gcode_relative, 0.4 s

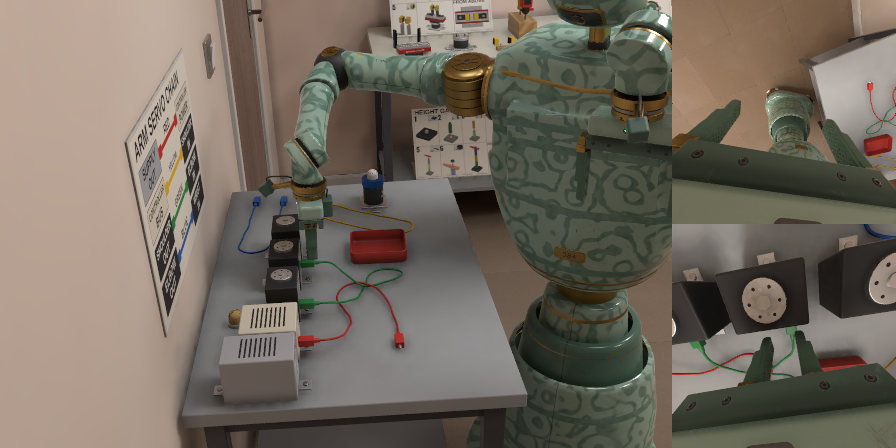R 356 -461 70, 2 -3 -100, -79 -61 0, 30. L 436 145 348, 0 0 -100, 0 -100 0, 110. Base. Camera 1422 344 829, -73 -50 -47, -54 84 -6

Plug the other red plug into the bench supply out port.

T1 G91 G1 X33.0 Y76.1 Z9.0 A0.5 B0.3 C25.1 S29.9
